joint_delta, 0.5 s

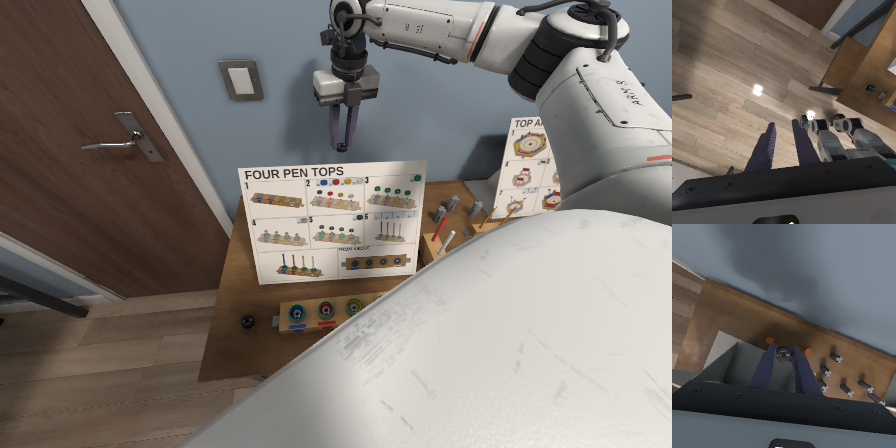R joints 105 51 -100 79 -87 87 -139, 569 -358 249, 15 -4 -99, -24 -97 0, 29. L joints 125 84 -100 114 -75 111 -141, 340 410 308, 0 0 -100, 11 -99 0, 30. Torso joints 383. Base. Head -34 51. Camera 133 -43 567, 52 -36 -77, -56 -83 0

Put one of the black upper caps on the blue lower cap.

R563523551693554574545490 B500500500 E500500
